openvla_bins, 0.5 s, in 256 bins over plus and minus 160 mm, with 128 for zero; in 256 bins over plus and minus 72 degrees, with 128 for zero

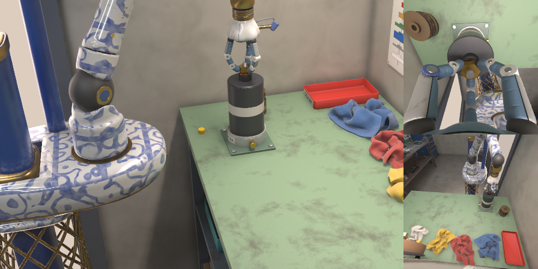R 127 -199 1705, 7 87 50, -37 48 -79, 27, tips 0 -22 146, 18 11 145, -19 11 146. Base. Camera 926, -7 -87 -49

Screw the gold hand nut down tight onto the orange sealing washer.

128 128 128 130 153 143 63 128 118 130 138 134 130 118 135 131 128 128 128
